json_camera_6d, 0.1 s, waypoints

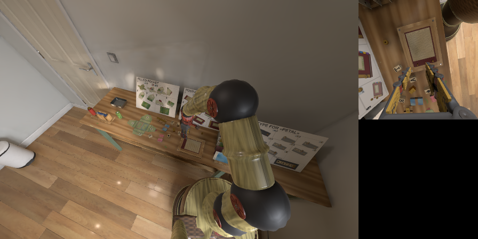R 54 112 919, 1 59 81, -51 70 -50, 44. Base. Camera 927, 0 -59 -81
{"arm": {"position": [0.054, 0.112, 0.919], "rotation": [0.859, 0.406, -0.311, -0.511, 0.698, -0.502], "gripper": 0.044}, "base": [0.000, 0.000, 0.000]}

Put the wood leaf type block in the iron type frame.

{"arm": {"position": [-0.006, 0.107, 0.942], "rotation": [0.922, 0.313, -0.227, -0.387, 0.744, -0.545], "gripper": 0.044}, "base": [0.000, 0.000, 0.001]}
